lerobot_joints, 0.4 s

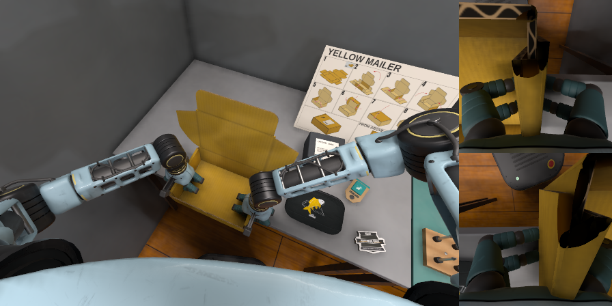R joints 77 19 -128 108 61 -55 31, 296 -53 795, 0 2 -100, 32 95 2, 3, tips 19 -1 106, 19 19 107, -19 19 107, -19 0 105. L joints 26 44 -60 105 44 -81 -56, 375 186 800, 1 0 -100, 30 95 0, 6, tips 19 9 107, 19 -14 106, -19 -14 106, -19 8 105. Torso joints 783. Base. Head 6 59. Camera 114 7 1468, 51 5 -86, 10 -99 0
{"right_j1.pos": 77.0, "right_j2.pos": 18.5, "right_j3.pos": -127.6, "right_j4.pos": 107.8, "right_j5.pos": 60.7, "right_j6.pos": -55.3, "right_j7.pos": 31.3, "right_grip.pos": 3, "right_thumb_x.pos": 18.6, "right_thumb_y.pos": -0.6, "right_thumb_z.pos": 105.8, "right_index_x.pos": 18.6, "right_index_y.pos": 18.7, "right_index_z.pos": 107.2, "right_middle_x.pos": -18.6, "right_middle_y.pos": 19.0, "right_middle_z.pos": 107.4, "right_ring_x.pos": -18.6, "right_ring_y.pos": 0.0, "right_ring_z.pos": 105.3, "left_j1.pos": 25.8, "left_j2.pos": 43.8, "left_j3.pos": -59.9, "left_j4.pos": 104.6, "left_j5.pos": 43.9, "left_j6.pos": -81.2, "left_j7.pos": -55.7, "left_grip.pos": 6, "left_thumb_x.pos": 18.6, "left_thumb_y.pos": 8.9, "left_thumb_z.pos": 106.6, "left_index_x.pos": 18.6, "left_index_y.pos": -13.5, "left_index_z.pos": 106.3, "left_middle_x.pos": -18.6, "left_middle_y.pos": -14.0, "left_middle_z.pos": 106.0, "left_ring_x.pos": -18.6, "left_ring_y.pos": 8.2, "left_ring_z.pos": 105.3, "t1.pos": 783.0, "forward.pos": 0.0, "left.pos": 0.0, "turn_left.pos": 0.0, "pan.pos": 5.7, "tilt.pos": 59.0}

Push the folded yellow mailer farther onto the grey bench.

{"right_j1.pos": 77.4, "right_j2.pos": 17.1, "right_j3.pos": -127.4, "right_j4.pos": 107.4, "right_j5.pos": 63.1, "right_j6.pos": -57.9, "right_j7.pos": 31.1, "right_grip.pos": 0, "right_thumb_x.pos": 18.6, "right_thumb_y.pos": 5.6, "right_thumb_z.pos": 99.7, "right_index_x.pos": 18.6, "right_index_y.pos": 2.2, "right_index_z.pos": 95.0, "right_middle_x.pos": -18.6, "right_middle_y.pos": 2.2, "right_middle_z.pos": 95.1, "right_ring_x.pos": -18.6, "right_ring_y.pos": 10.4, "right_ring_z.pos": 94.5, "left_j1.pos": 27.5, "left_j2.pos": 45.8, "left_j3.pos": -58.3, "left_j4.pos": 111.4, "left_j5.pos": 46.7, "left_j6.pos": -87.2, "left_j7.pos": -53.5, "left_grip.pos": 7, "left_thumb_x.pos": 18.6, "left_thumb_y.pos": 11.0, "left_thumb_z.pos": 106.7, "left_index_x.pos": 18.6, "left_index_y.pos": -15.5, "left_index_z.pos": 106.4, "left_middle_x.pos": -18.6, "left_middle_y.pos": -16.0, "left_middle_z.pos": 106.1, "left_ring_x.pos": -18.6, "left_ring_y.pos": 10.6, "left_ring_z.pos": 105.5, "t1.pos": 781.1, "forward.pos": -0.1, "left.pos": -0.1, "turn_left.pos": 0.0, "pan.pos": 5.9, "tilt.pos": 59.0}
